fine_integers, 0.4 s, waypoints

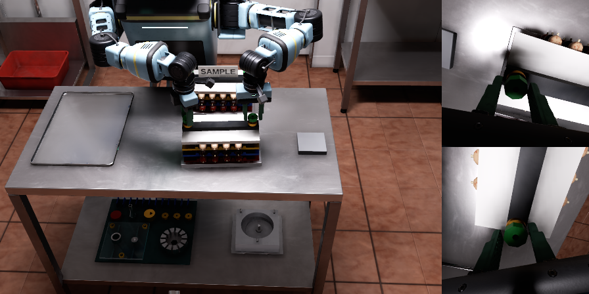R 514 107 162, 0 -1 -100, 89 46 -1, 39. L 504 328 163, 1 0 -100, 11 -99 0, 39. Base. Camera 1780 314 1228, -72 -6 -69, -5 100 -3
51443,10729,16199,-16352,-26823,98,3886,50374,32767,16334,31350,1670,94,3887,0,0,0

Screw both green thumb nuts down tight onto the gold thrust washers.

51464,10802,16183,-2694,-31309,5,3886,50364,32745,16355,27311,15445,95,3887,1,3,0
